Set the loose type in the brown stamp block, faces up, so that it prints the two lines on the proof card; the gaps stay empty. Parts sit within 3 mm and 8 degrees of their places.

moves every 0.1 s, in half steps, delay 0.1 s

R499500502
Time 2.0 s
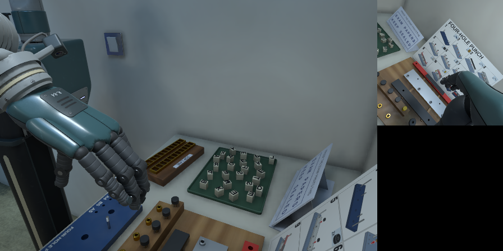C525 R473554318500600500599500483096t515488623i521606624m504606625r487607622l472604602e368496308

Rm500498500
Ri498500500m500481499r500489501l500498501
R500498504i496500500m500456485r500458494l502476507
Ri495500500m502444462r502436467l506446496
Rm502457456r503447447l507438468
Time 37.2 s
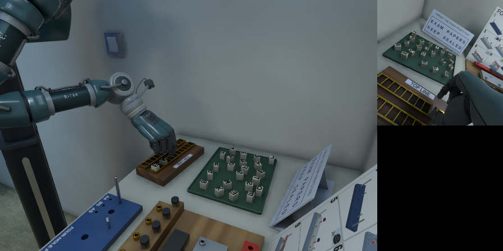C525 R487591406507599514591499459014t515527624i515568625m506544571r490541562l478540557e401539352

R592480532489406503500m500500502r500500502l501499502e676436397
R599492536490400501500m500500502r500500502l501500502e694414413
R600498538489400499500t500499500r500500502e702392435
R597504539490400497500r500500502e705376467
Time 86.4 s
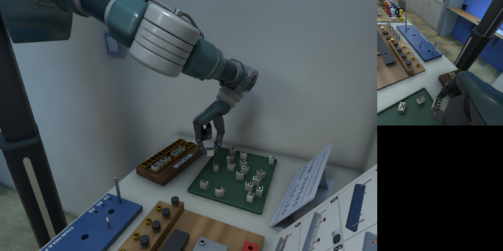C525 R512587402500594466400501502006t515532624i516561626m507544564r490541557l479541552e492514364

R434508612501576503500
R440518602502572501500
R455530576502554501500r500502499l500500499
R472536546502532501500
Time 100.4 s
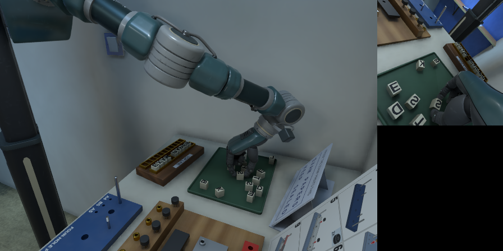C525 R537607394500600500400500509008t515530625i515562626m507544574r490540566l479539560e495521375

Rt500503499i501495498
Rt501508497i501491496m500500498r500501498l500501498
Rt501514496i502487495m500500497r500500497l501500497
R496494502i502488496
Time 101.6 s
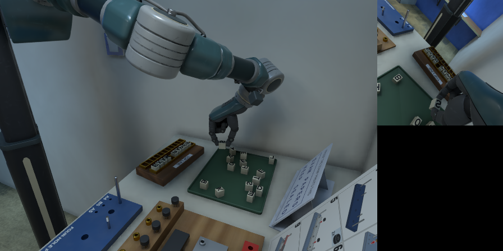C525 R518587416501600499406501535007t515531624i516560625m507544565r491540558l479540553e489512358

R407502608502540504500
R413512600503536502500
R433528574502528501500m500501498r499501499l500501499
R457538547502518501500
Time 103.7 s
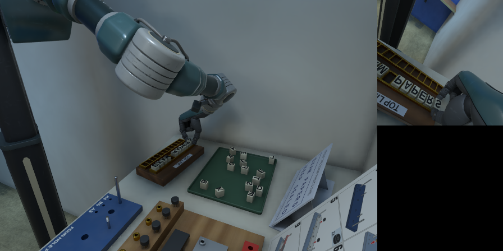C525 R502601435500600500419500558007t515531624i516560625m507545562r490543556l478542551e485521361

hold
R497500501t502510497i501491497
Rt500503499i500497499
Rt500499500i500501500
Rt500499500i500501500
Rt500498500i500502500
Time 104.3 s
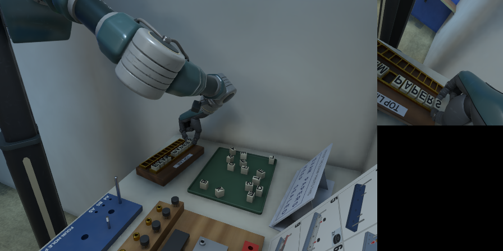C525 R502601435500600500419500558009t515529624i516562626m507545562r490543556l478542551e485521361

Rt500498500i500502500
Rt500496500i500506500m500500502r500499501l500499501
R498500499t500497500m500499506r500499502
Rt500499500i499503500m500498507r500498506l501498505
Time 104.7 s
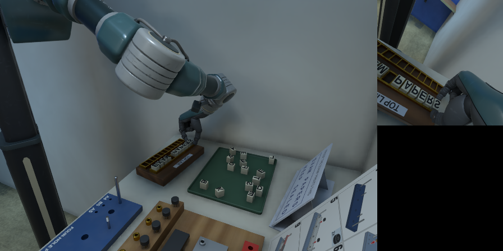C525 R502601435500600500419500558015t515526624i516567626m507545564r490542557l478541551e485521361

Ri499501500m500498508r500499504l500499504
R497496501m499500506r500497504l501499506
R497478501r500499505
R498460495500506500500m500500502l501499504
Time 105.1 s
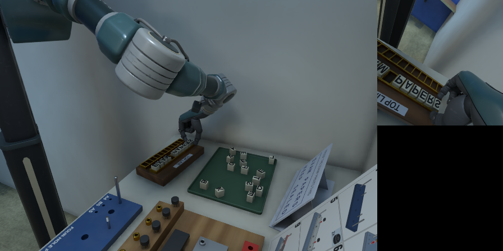C525 R502601435500600500419500558015t515526624i515568626m506543572r490540562l478540557e485521360

R506450473497528501500m500500502l500500502
R513454448495556504500l500500501
R523466423494578510500r500500501
R530478411494590515500
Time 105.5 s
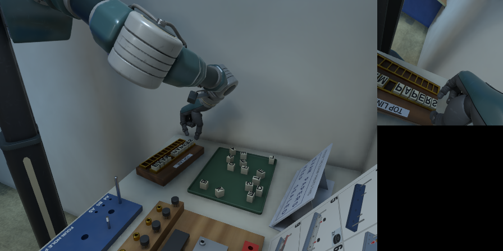C525 R504592428498600498436500577015t515526624i515568626m506543574r490540565l479539559e482508349

R534490404495596518500
R532496403496596519500
R530500402499592518500
R531502405502588517500
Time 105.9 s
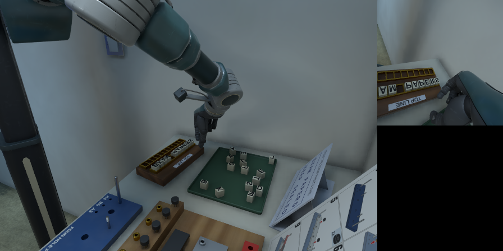C525 R511590407483598501504499600015t515526624i515568626m506543574r490540566l479539559e478488339

R528506410503582515500
R524510417504576514500
R521512422506572513500
R518514428507570511500
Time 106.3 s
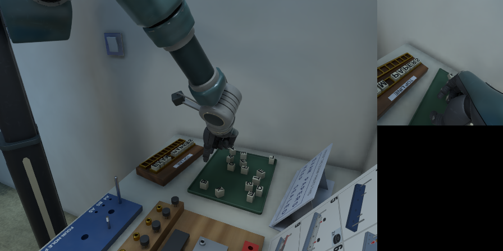C525 R516591390477596515555500583015t515526624i515568626m506543574r490540566l479539559e478477338

R515516433508570509500
R511524440508564507500
R510534450505552503500
R507538467503536502500
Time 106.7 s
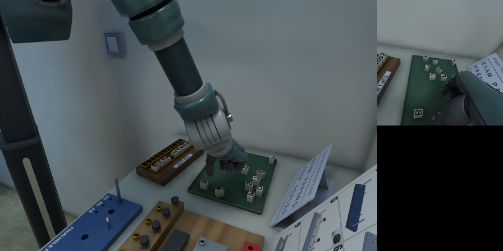C525 R519595380481594528583500555015t515526624i515568626m506543574r490540566l479539559e477477338

R502532485
R499522497500506500500
hold
hold
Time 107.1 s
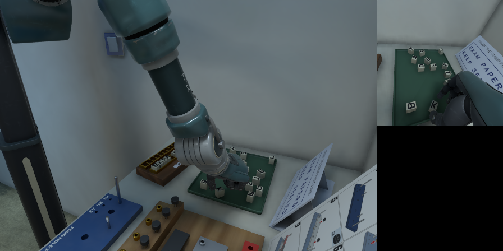C525 R521601376484594531589500545015t515526624i515568626m506543574r490540566l479539559e477482338

R496498502
hold
R496500502
R497506505500498500500
R500512509
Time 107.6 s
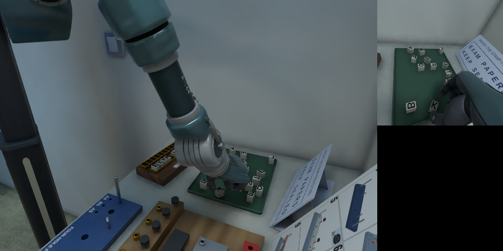C525 R521602377484594530589500546015t515526624i515568626m506543574r490540566l479539559e477483338

R500518509500498500500
R500522504
R497518501
R497512501t500502500i500497500
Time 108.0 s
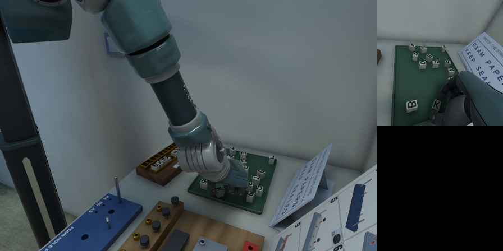C525 R521606377484594530589500546015t515526624i515568626m506543574r490540566l479539559e477487338

Rt500505500i500494500
hold
Rt499505500i500494500
Rt499505500i501494500
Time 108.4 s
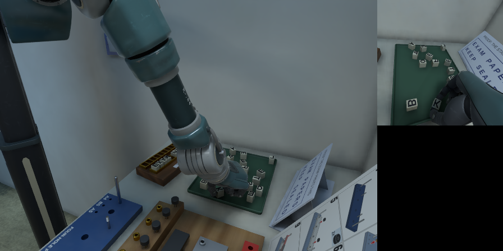C525 R521606377484594530589501546009t516529625i515563626m506543574r490540566l479539559e477487338

R498502503t499500500i500497500
Rt500504499i501494498m500500499r500500499
Rt500510497i501490496m500500497r500500497l500500497
R495496502t501514496i502487495l501500497
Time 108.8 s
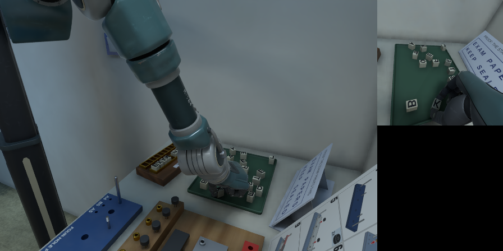C525 R521607377484594530589500546007t516530625i515560626m506544573r490540565l479539559e477488338

R496480502t500509497i501492497m500500497r500500497
R495456502499498497500t501505499i501495499m500500497r500500497l501501498
R481432510499478497500m500500497r500500497l500500498
R460420521500454500500m500500497l500500498
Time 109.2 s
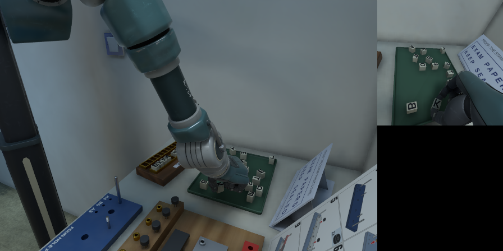C525 R520599378483594529586500551008t516530624i516561626m506544570r490540561l479540555e477480338

R443432536500432500500t501507498i501493498m500500497r500501498l500500498
R427452544500416500500t500509497i501492497m500500497r500501498l500501498e501470503
R417470549500404500500t500511497i501491497m500500497r500501498l500501498e500496500
R410478553500398500500t501512497i502490497m500500497r499501498l500501498e503508502
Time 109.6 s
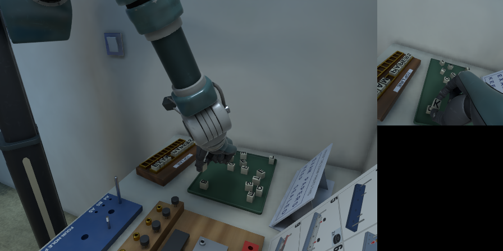C525 R504588386469594514539500592007t515530624i516560625m506544566r491541559l479541553e477472338

R404486556499396502500t501513496i502488496m500500497r499501498
R398494557499396502500m500501498
R398498557500394500500m500501498r500501499l500501499
R398502555500394500500r500501499
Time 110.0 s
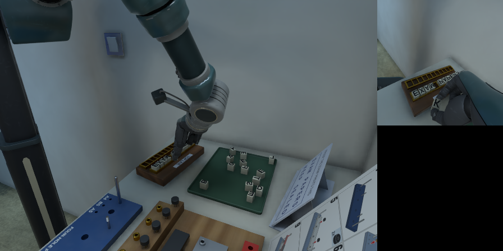C525 R487587395467594492477500597007t516531624i516561625m506545563r490542557l478541552e478478339

R404510551499398502500t502512497
R413516547499404502500
R435526537500426500500
R457532524498454499500
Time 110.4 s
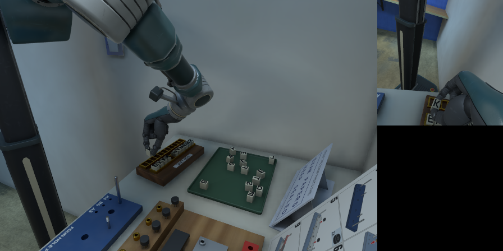C525 R471590402478594474423500564007t516531624i516561625m506545563r490542556l478542551e477500341

R477532512500478500500t501509497i501491497r500501499
R488524505500492500500t500505499i500495499
R495514502m500500502r500500501l501499501
Rt501505499m500499502
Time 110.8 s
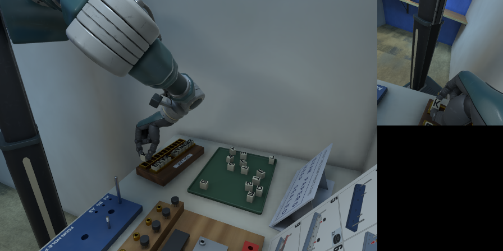C525 R468595403481594472417500556008t516530624i515561626m506545563r490543556l478542551e477507343

Ri501494498m500499503r500499502l501499502
hold
hold
R498500503500498500500
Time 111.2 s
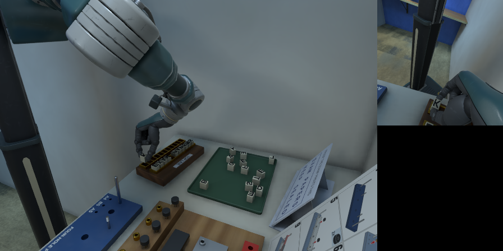C525 R468595403481594472418500557007t517530624i515561625m507544565r490542558l479541553e477507343

R499500506
R499506506
R498512503
R497516501
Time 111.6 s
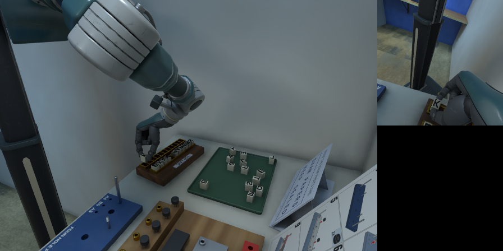C525 R468596404481594471417500556007t517530624i516561625m507544565r490542558l479541553e477509344

R497514501
R497512501
R496510502
R496508502
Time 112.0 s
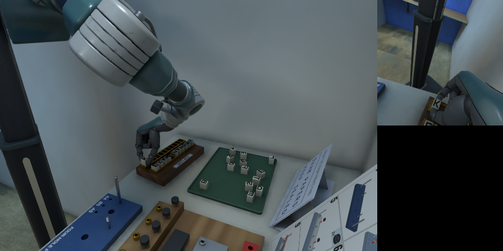C525 R468599404481594471417500556007t517530624i515561625m507544565r490542558l479541553e476511344

R497506501
hold
hold
hold
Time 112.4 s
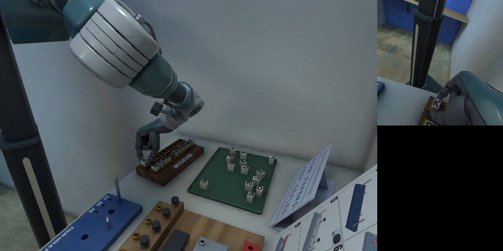C525 R468600404481594471417500556007t517530624i516561625m507544565r490542558l479541553e476512345

R499504502
R499506502t500504499i501496499
R497506501t500501500i500499500
R498502499t500499500i500501500
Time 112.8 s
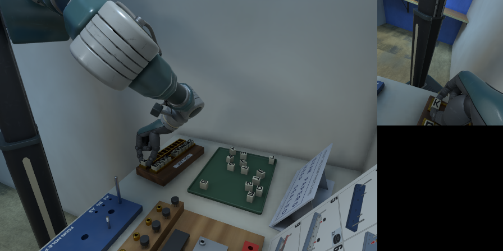C525 R468601404481594472417500556008t517530624i516562626m507544566r490542558l479541553e476512345

Rt500499500i499501500
Rt500498500i500502500
Rt500497500i500503500
Rt500496500i500504500
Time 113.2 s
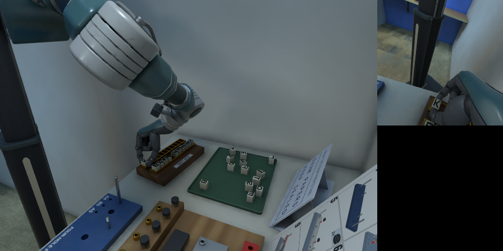C525 R468601404481594472417500556011t517528624i516564626m507544566r490542558l479541553e476512345

Rt500496500i499504500
Rt500498500
Rt500501500i500502500m500499503r500498503l500499502
R497496501t499501500
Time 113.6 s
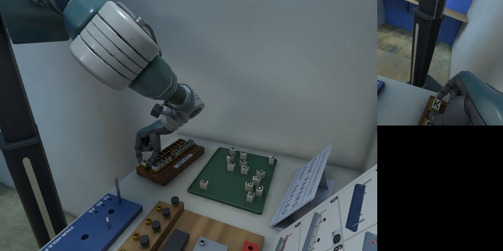C525 R468601404481594471417500556016t516525624i515568626m507544566r490541559l479541553e476512345

R499478502m500500504r500499504l500499502
R507458499m500500504r500501503l501499503
R544450495505506496500m500500505r500501503
R582454489508512493500m500500503r500500502l501499502
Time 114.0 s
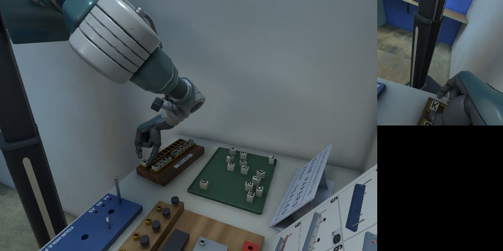C525 R471595404481594473418500557015t516525624i515568626m507543571r490541563l479539557e477507343

R615466485514516487500m500500502r500500502l500500502
R627478482518516485500m500501501r500500502
R633488481519518483500r500500502
R633492481520518481500l500500501
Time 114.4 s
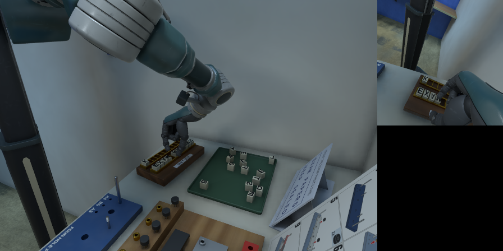C525 R497590401487598485425500566015t516525624i515568626m507544573r490541566l479539559e479501343

R630498482521518480500
R632500483519516479500m500500501
R629506483517516478500
R629510483517516478500
